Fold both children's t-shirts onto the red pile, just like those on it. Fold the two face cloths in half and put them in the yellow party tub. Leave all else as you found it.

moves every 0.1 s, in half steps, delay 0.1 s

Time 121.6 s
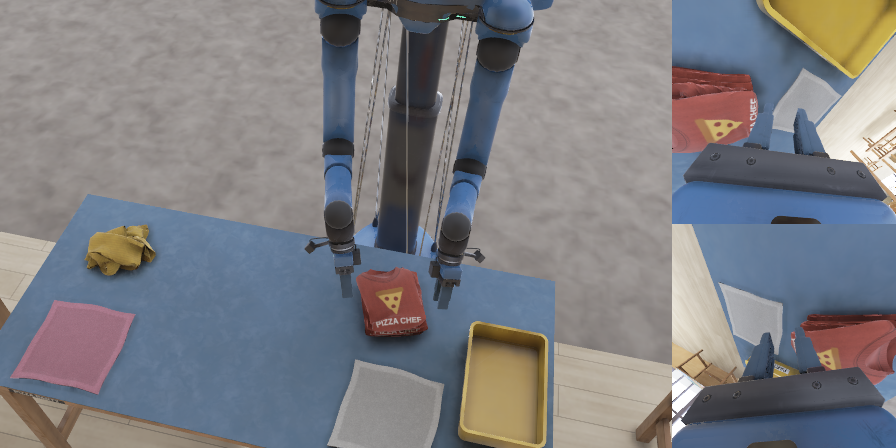C550 R512873503512588454499546589031e507838607 L577873494490590458511459410031e604842592

R483500514 L506500506
hold
hold
hold
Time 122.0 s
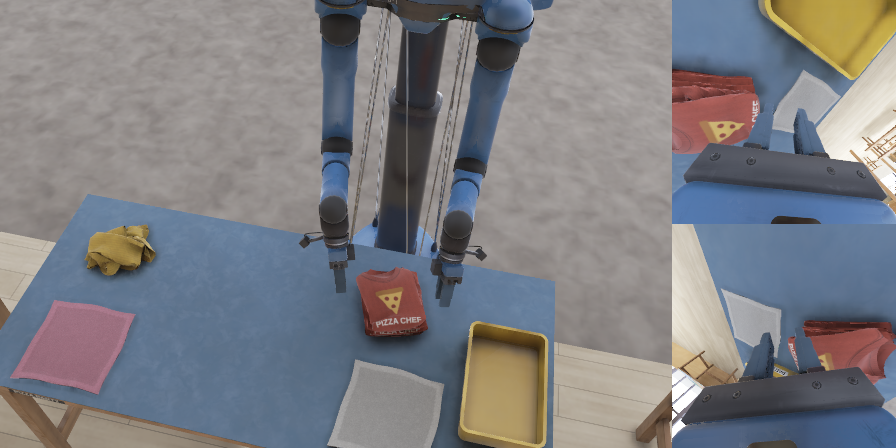C550 R509873506510588453499547588031e506840611 L578873495490590457511458410031e605843594

hold
R506500503503508496527 L502496504499496503500
R514502508506518494500 L504494507500490504500
R518502513511524494500 L508496511501486506500
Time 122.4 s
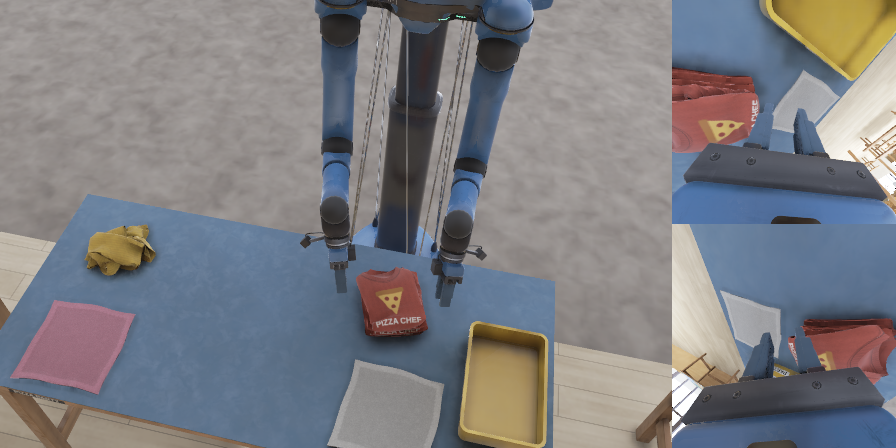C550 R510873506510588454503546589034e506840611 L578872495490590457514458410031e605843594

R521504514512528493500 L509496513502484508500
R524506514511530492500 L508494511502484508500
R527506515513530491500 L508492511502484508500
R527506515513530491500 L508492514502482508500
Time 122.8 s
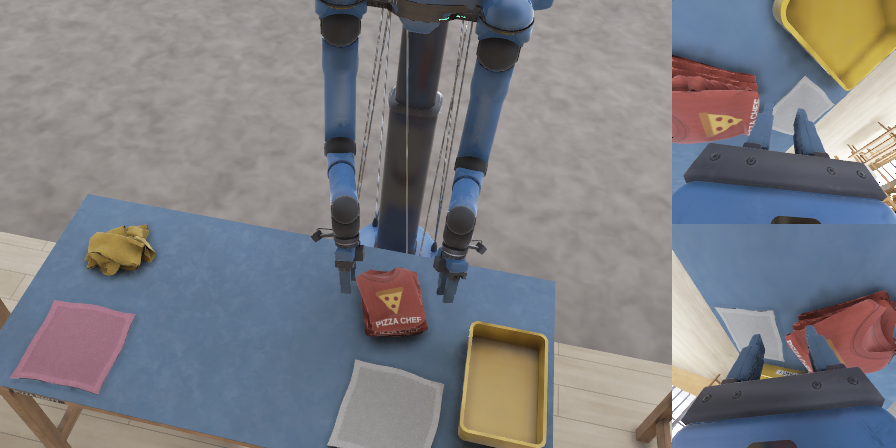C550 R515875509506592461525537589058e508840610 L580871498490590457527461412031e606843596

R525508516513530491500 L508494514502482508500
R525510516513530491500 L508496514502482508500
R527508515511530492500 L507494512502482508500
R527508517512530493500 L508494511502484508500
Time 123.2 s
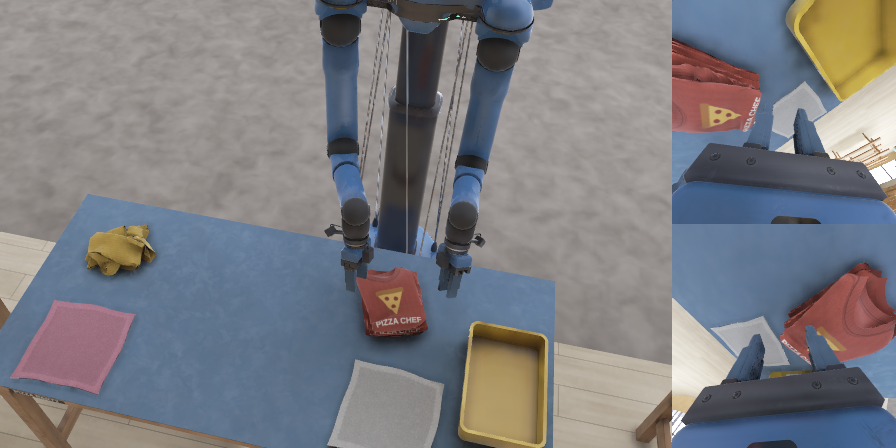C550 R521876513504595469548526584058e510839608 L581870501490590457541464416031e607844599

R527510517514530492500 L509494513500484509500
R527510517513530491500 L509496516501482511500
R527510517511530492500 L508496514503482510500
R528512519511530496500 L508494514503480510500
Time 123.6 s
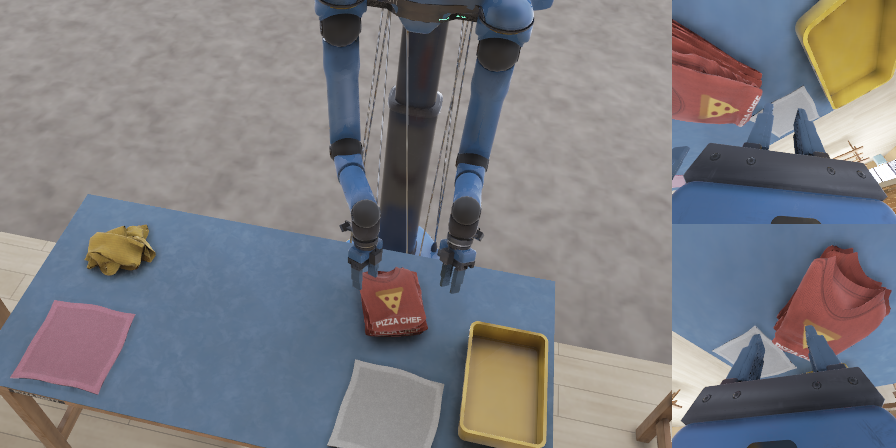C550 R527879516503597477568514572058e512838607 L583869504489589457555469422031e608844602

R529514516511532499500 L508494514501478511500
R529514516510532497500 L508496514501478511500
R530514518510532497500 L508496514501480511500
R530516518511532499500 L509494516501480511500
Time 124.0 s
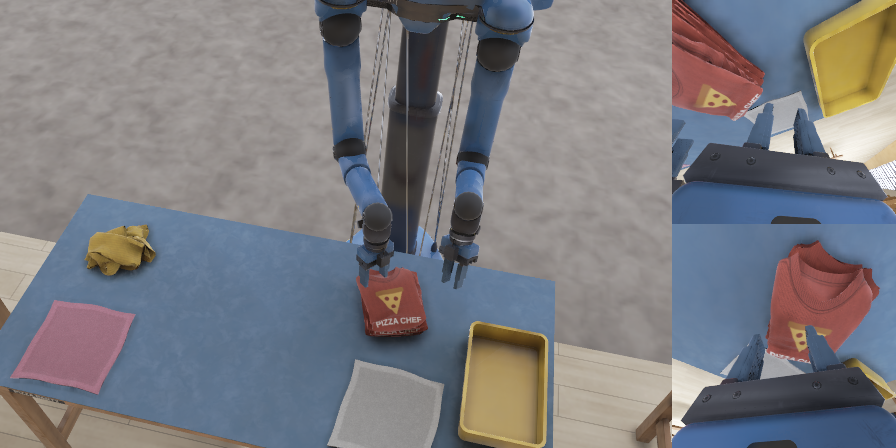C550 R533882520501599485584508554058e515838606 L585868507489589456569475432031e608845605

R533518518512532498500 L507496517501478511500
R533518518511532496500 L506496515500478512500
R530518518510532497500 L508496514501480511500
R530518518508530498500 L508496514501480511500
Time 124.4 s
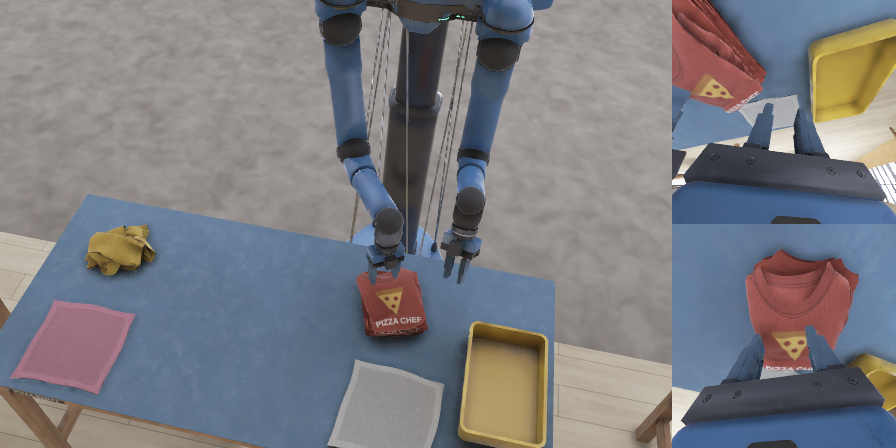C550 R540886524500600493595502532058e518836604 L587867510489588455581482445031e610845609

R529518516508526498500 L505496513500482509500
R520514512508520498500 L504498511501486506500
R514510508506514499500 L504498507500490504500
R507504505
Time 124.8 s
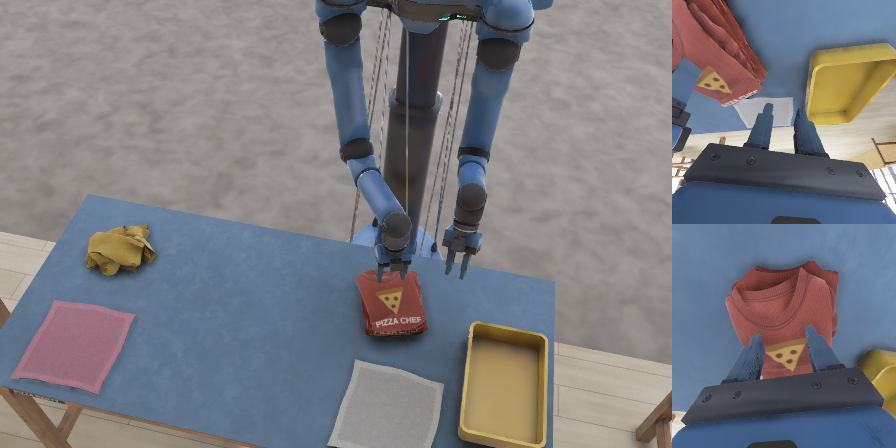C550 R546890527500600499599500514058e520836603 L588866513489588454588487455031e610846612

R503500501500502500500
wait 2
R498502501
R498506501
R500510500
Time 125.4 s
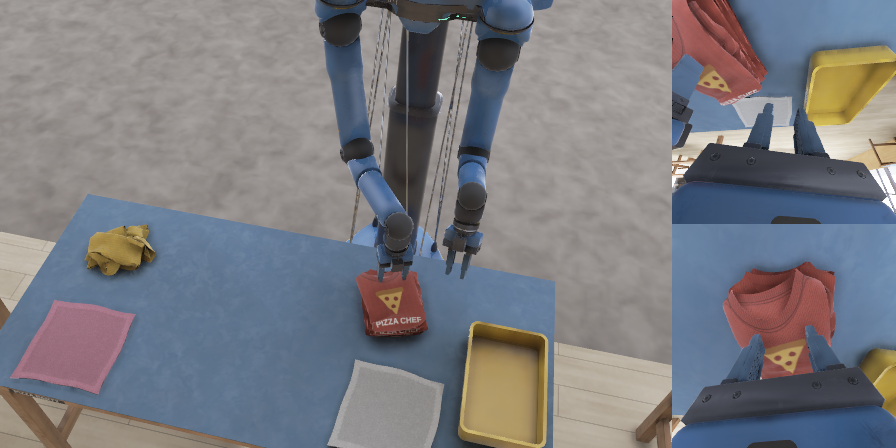C550 R546890528500600500599500512058e521835603 L588866513489588454589488456031e610846612

R500512500
R501510502
R501510502
R500510500500502500500
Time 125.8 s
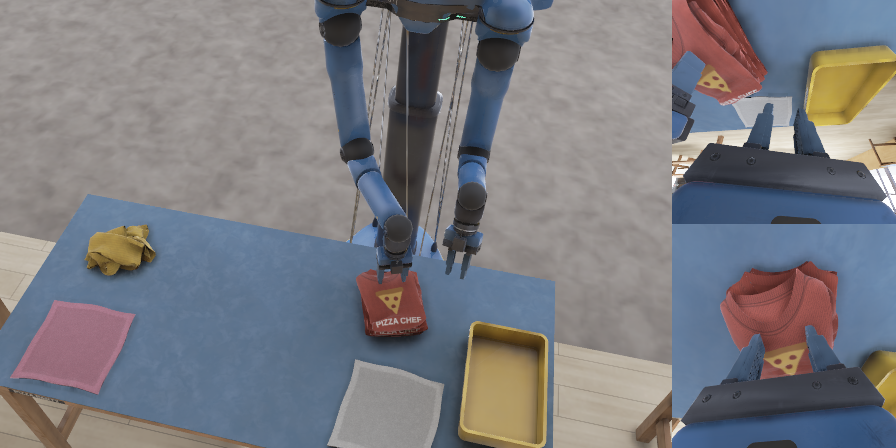C550 R546893528500600500599500512058e521836603 L588866513489588454589488456031e610846612

R500510500
R500510500
R498512501
R498510501
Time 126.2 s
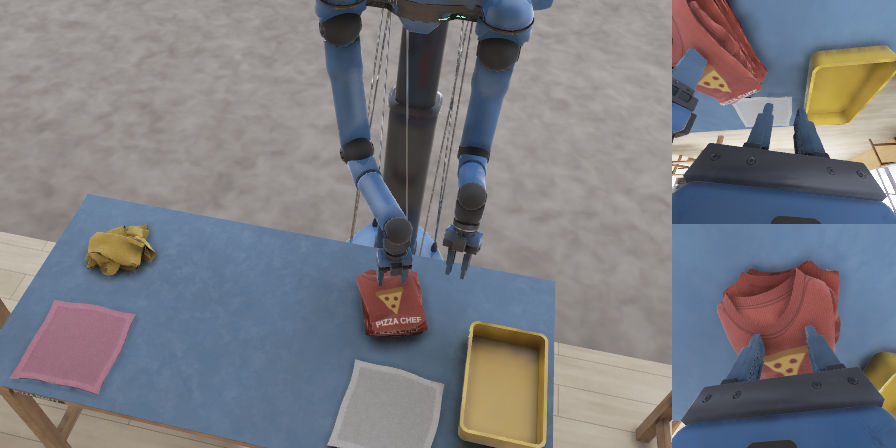C550 R547895528500600500599500511058e521835603 L588866513489588454589488456031e610846612

R500510500
R501510502500502500500
R501510502
R500512500
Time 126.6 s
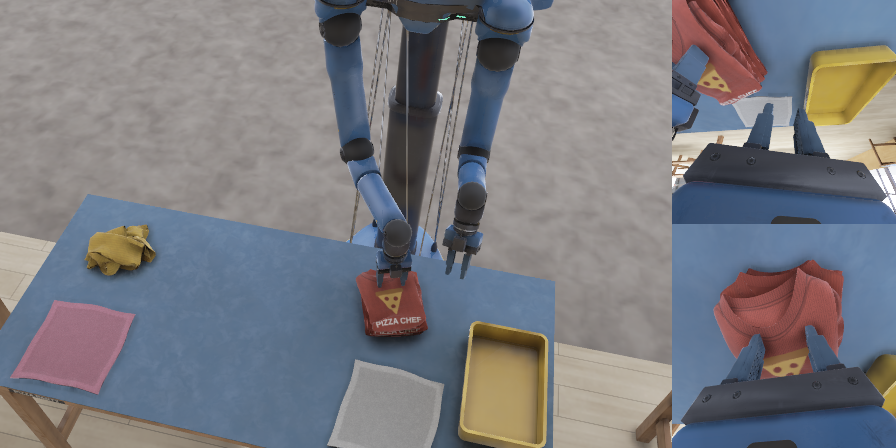C550 R546898528500600500599500510058e521835603 L588866513489588454589488456031e610846612

R500510500
R500510500
R498512501
R500512500
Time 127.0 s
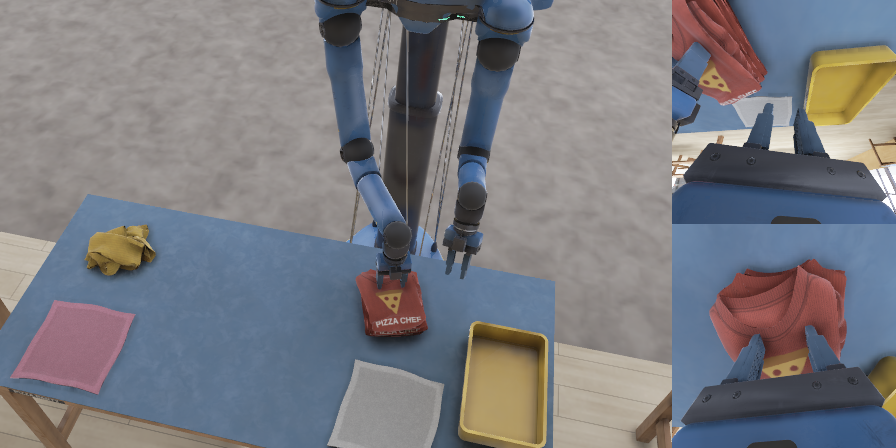C550 R546900528500600500599500510058e521835603 L588866513489588454589488456031e610846612

R500512500500502500500
R500512500
R498512501
R499512503
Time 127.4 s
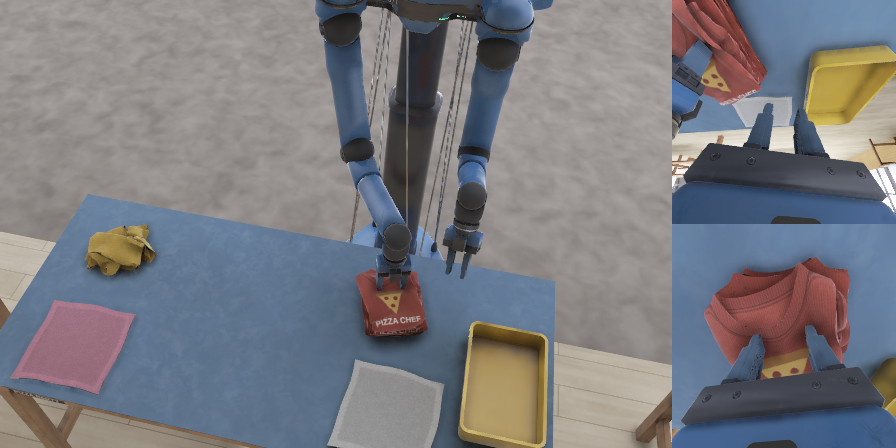C550 R546902528500600500600500509058e521835603 L588866513489588454589488456031e610846612

R500498500
hold
hold
hold
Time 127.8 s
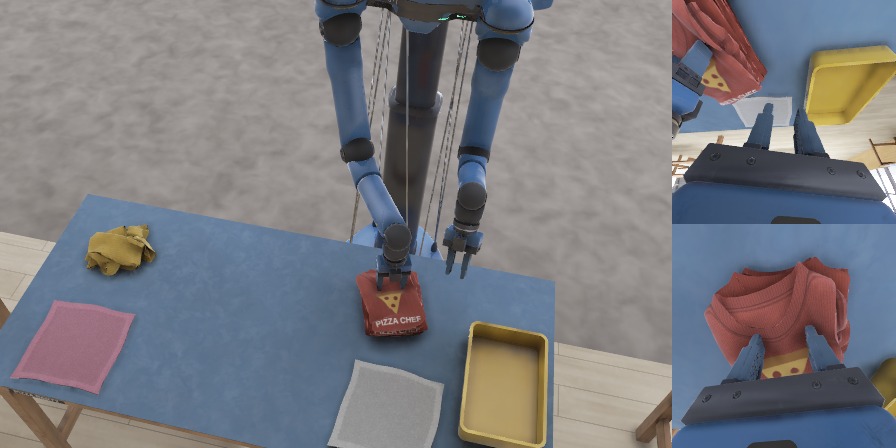C550 R546902528500600500600500510058e521835603 L588866513489588454589488456031e610846612

hold
hold
R499476503497500499500
R499448503496500500500
R499432503494502501500
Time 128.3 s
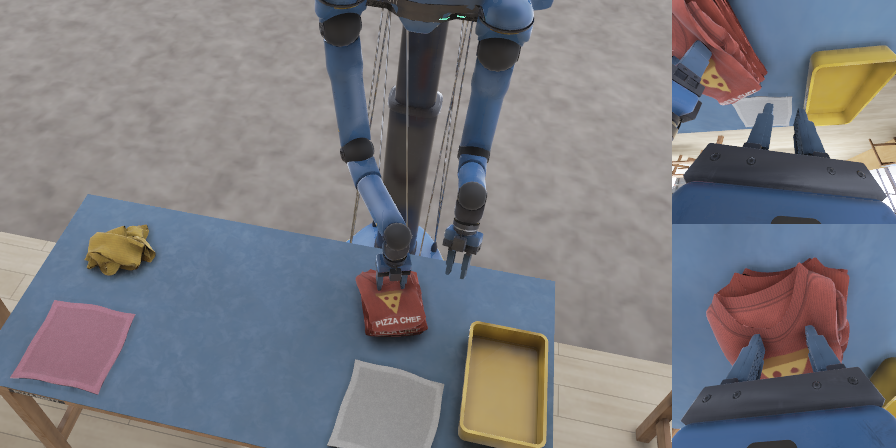C550 R546900528500600499600500510058e520836604 L588866513489588454589488456031e610846612

R496422502492502502500
R479426503486506503500
R459436504480512502500
R435444506479516503500
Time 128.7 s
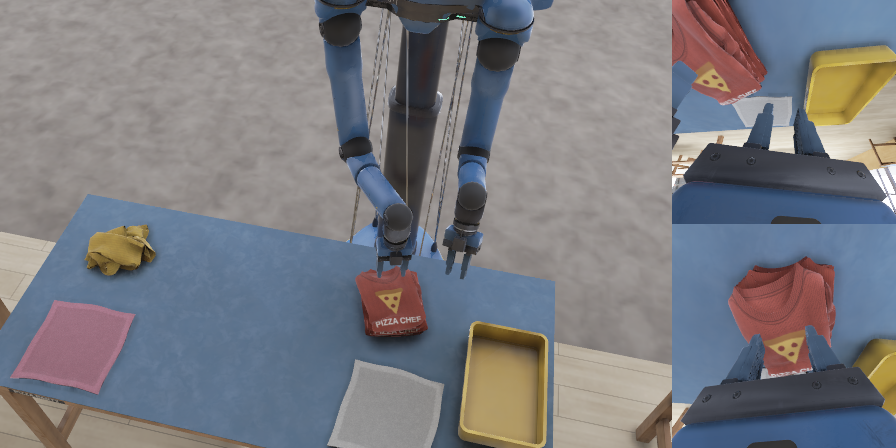C550 R544884528498600491600502507058e519838608 L588866513489588454589488456031e610846612

R415452508479516503500
R412460510479516503500
R414468510482516501500
R416474509484514500500
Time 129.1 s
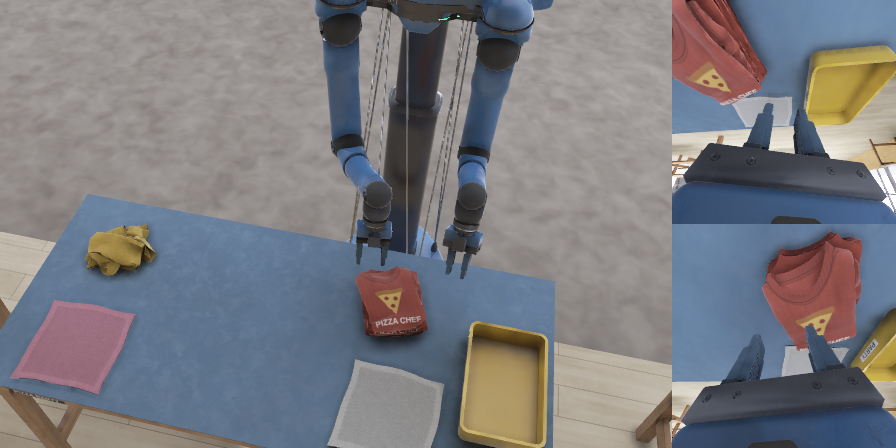C550 R528873530495597475600503495058e513842618 L588866513489588454589488456031e610846612

R419478510484514500500
R422482511487514500500
R426486511488514500500
R441492509490510499500
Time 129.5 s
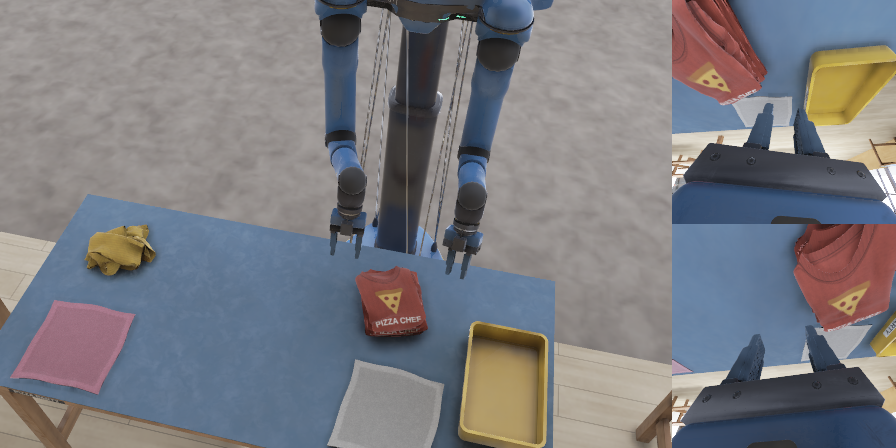C550 R510868532493593465599501483058e508844626 L588866513489588454589488456031e610846612

R458496507493506499500
R479498503
hold
hold
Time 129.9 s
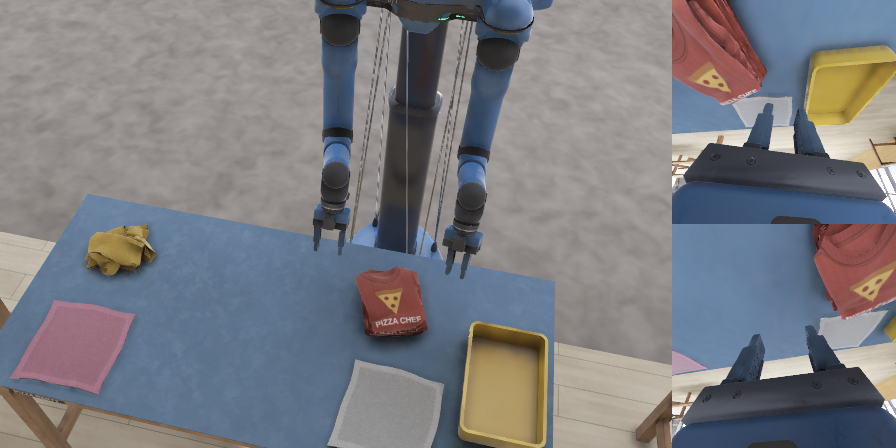C550 R500867533492591460598499478058e507845630 L588866513489588454589488456031e610846612

hold
hold
B500496500
B501490500
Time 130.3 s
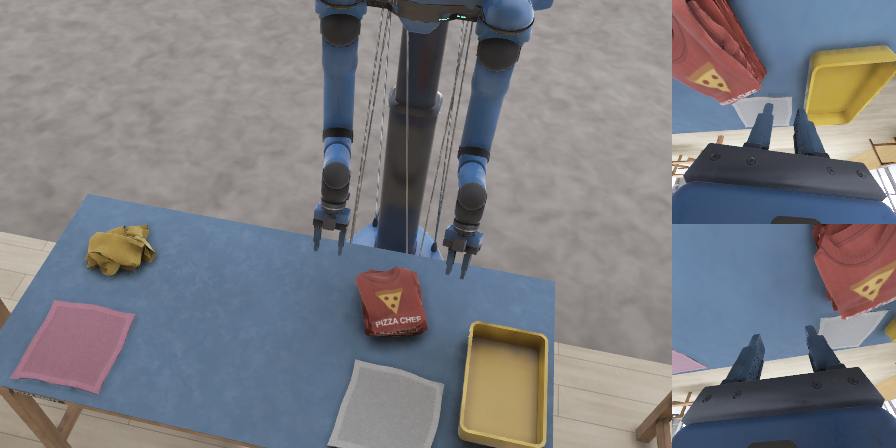C550 R500867533492591460598499478058e507845630 L588866513489588454589488456031e610846612

R496500502 B502483501
B502476501
B502469501
B503463500
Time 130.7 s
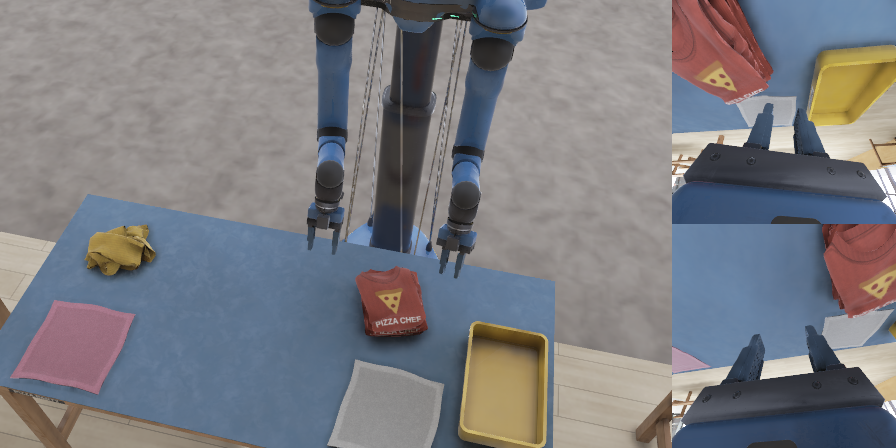C550 R494867534491591460598500478058e500845631 L582867514489588454589488456031e604846613

B504458501
B505454501
B505449502
B505445502
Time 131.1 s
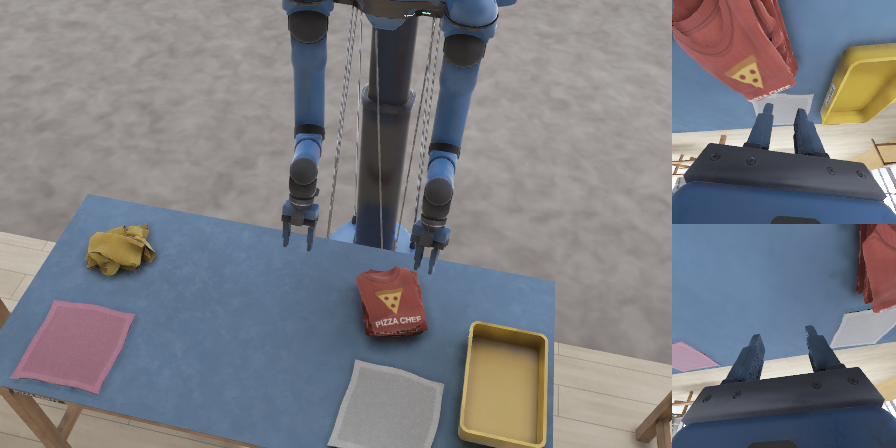C550 R476867537492591460598499479058e482845634 L564866517490588454589488456031e586846616

B505442502
B505439501
B505437501
B506436501
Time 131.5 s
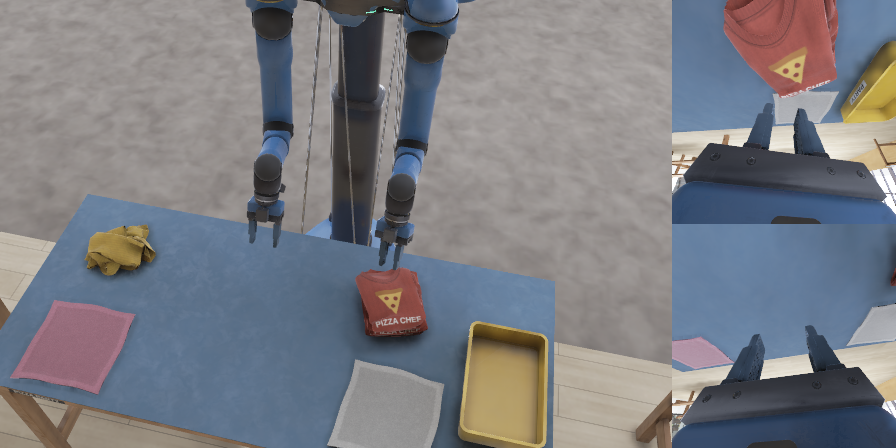C550 R451867540492591460598499479058e456845637 L539866521490588454589488457031e560846620

R500500500 B506436502
B506437502
B506439502
B505441501
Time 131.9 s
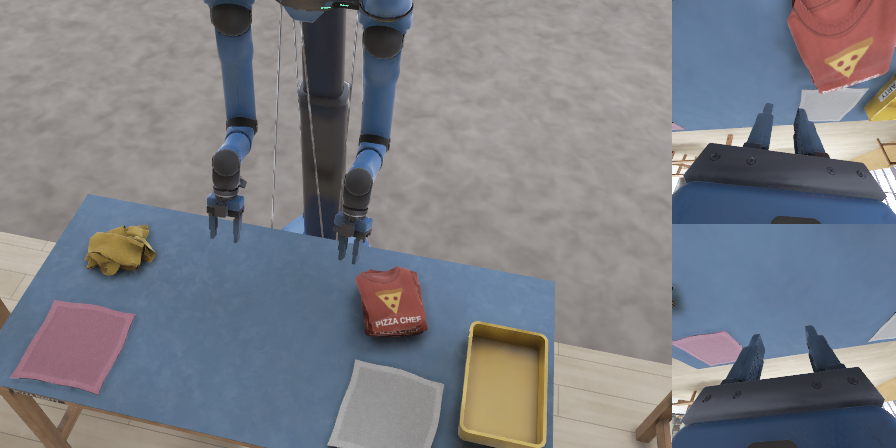C550 R422867544492591460598499480058e428845641 L511866525490588454590487457031e532846625

B505443501
B505446502
B505450502
B504455501
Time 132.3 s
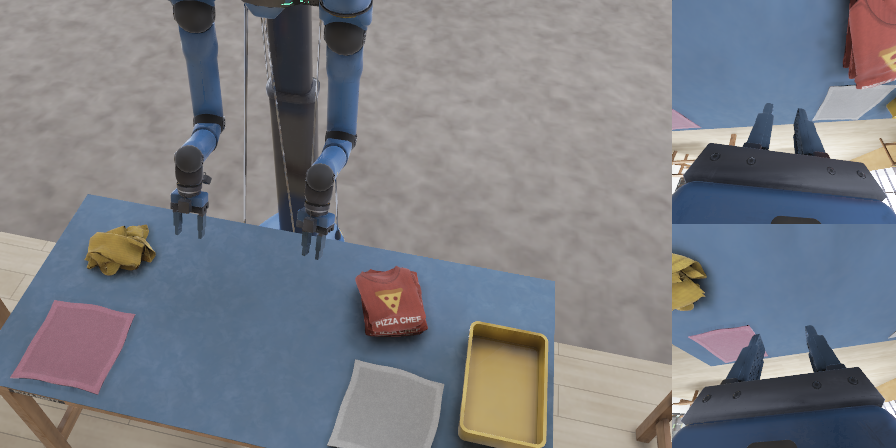C550 R397867548493591460598499480058e402845644 L486866529490588453590487458031e506846628

B503461501
B503467501
B502473501
B502479500
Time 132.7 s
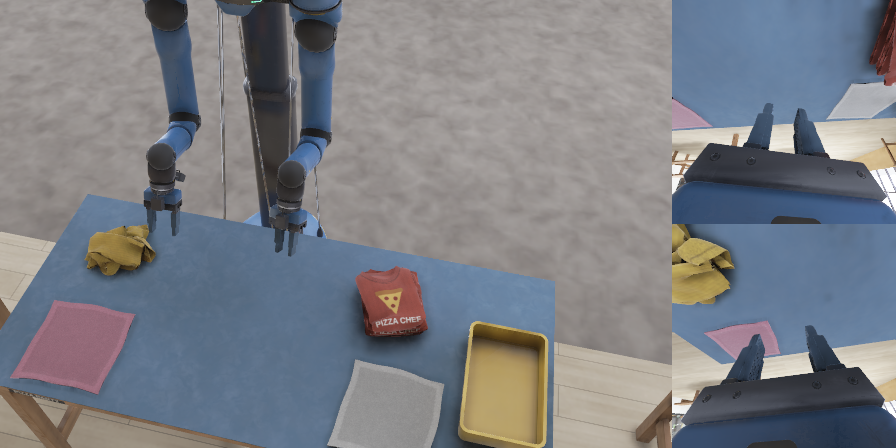C550 R379867550493591460598499480058e384845646 L468866531491588453590487458031e489846631

B501485500
B501492500
hold
hold
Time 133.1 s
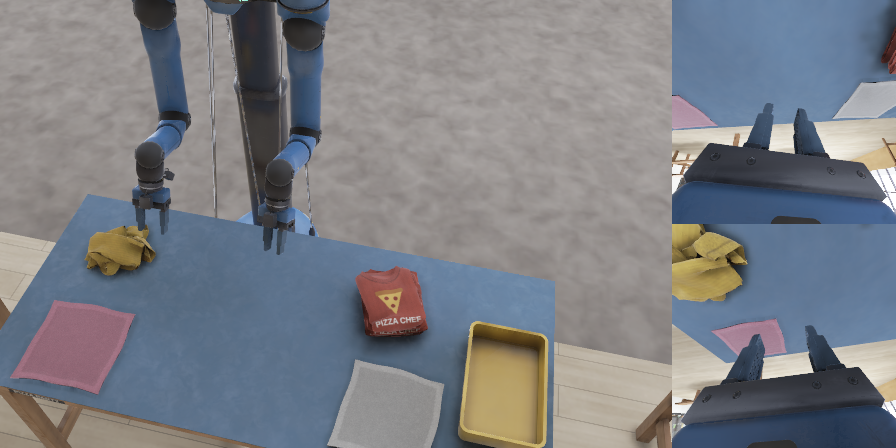C550 R373867551493591460598499481058e377845647 L461866533491588453590487458031e482846632

hold
hold
hold
hold
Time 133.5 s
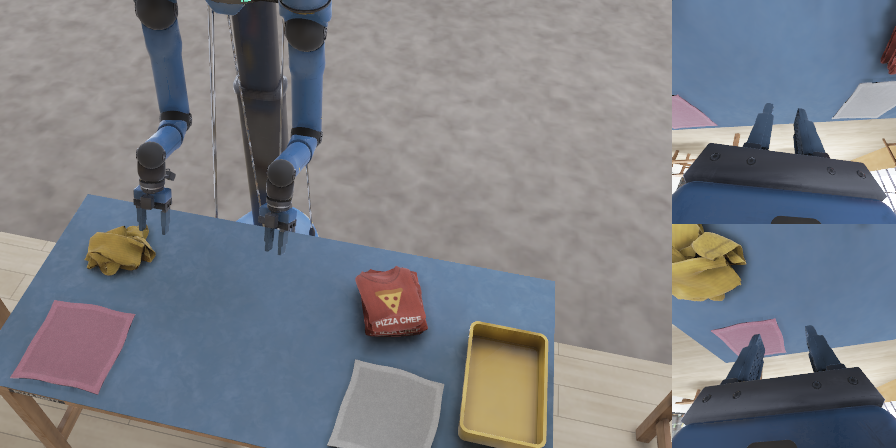C550 R374867550493591460598500481058e378845647 L462866532490588453590488458031e482846632

hold
hold
hold
R484512513506500499500
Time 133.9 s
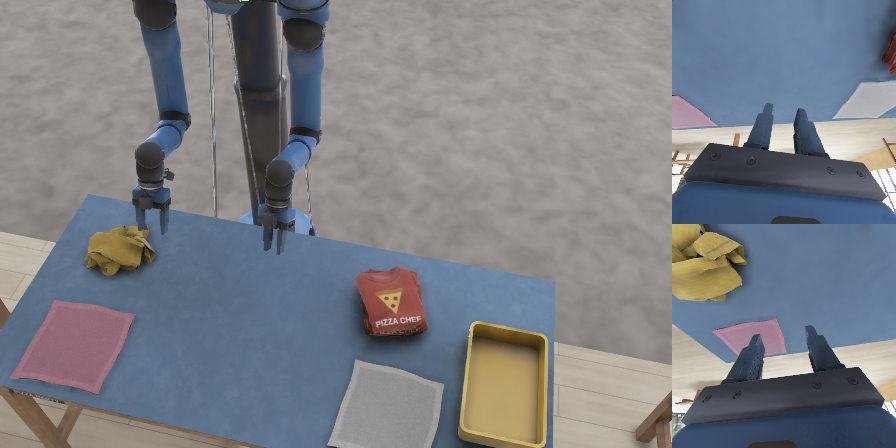C550 R373867551493591460598499481058e377845647 L461866532491588453590487458031e482846632

R465526528514502497500
R450536539519502497500
R441544546523502496500
R439546547525502495500
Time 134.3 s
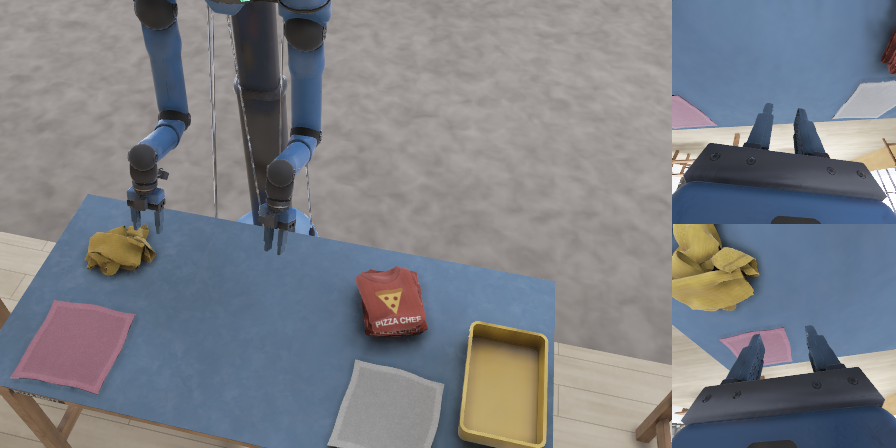C550 R367872556494595468598500480058e376845648 L462866532490588453590488458031e482846632

R439544543525502495500
R445540537527502495500
R451536531527500495500
R462526523521500497500
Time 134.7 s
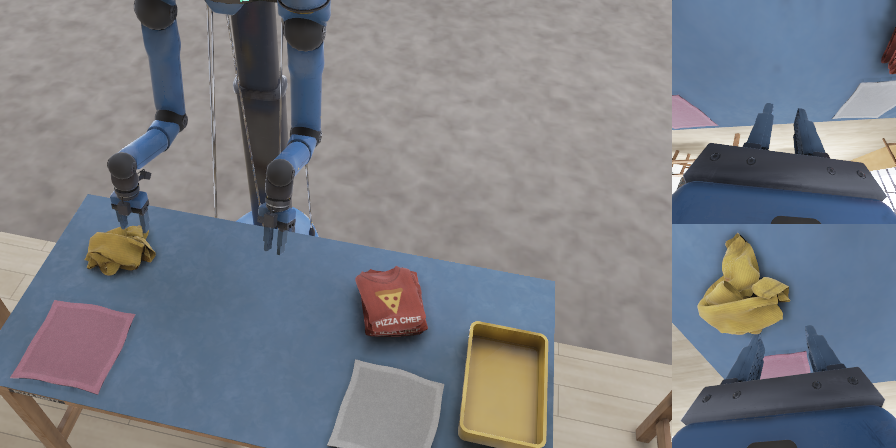C550 R353882565498599488598499478058e374845647 L462866532490588453590488458031e482846632

R475518516515500499500
R486508508508500498500
hold
hold
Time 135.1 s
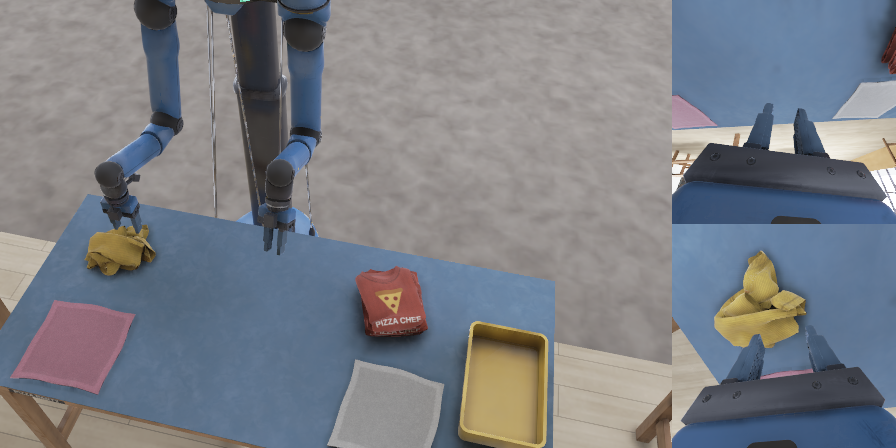C550 R347886569500600500598500478058e372844643 L462866532491588453590488458031e482846632

hold
R501502502500492500467
R502504504502482499500
R503508505501476497500
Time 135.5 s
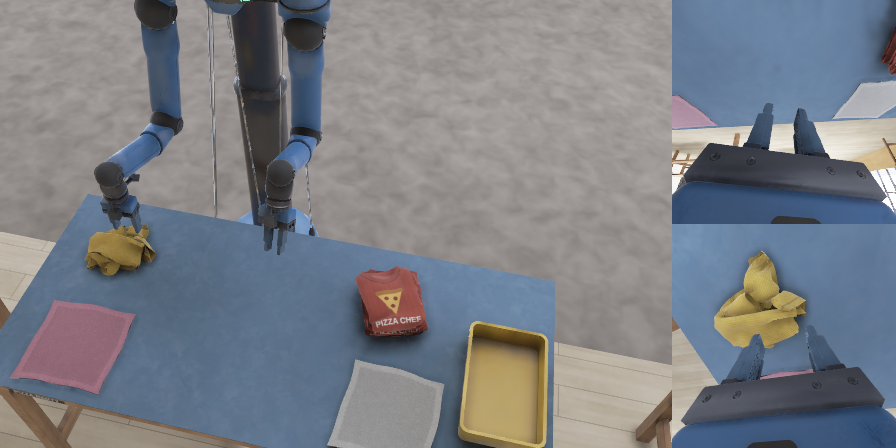C550 R347887569500600500598500481058e372844643 L462866532490588453590488458031e482846632

R506510506502470495500
R507512508502468495500
R504512507502468495500
R504514507502468495500
